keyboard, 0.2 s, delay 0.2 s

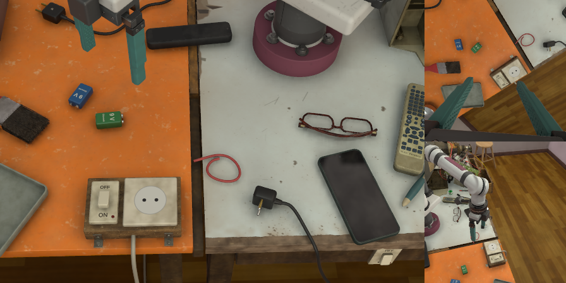R -111 602 531, 0 100 0, 79 0 -62, 80. Camera 874, 3 83 55, 100 -3 0

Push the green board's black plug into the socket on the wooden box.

> d20 f11 s4 q1
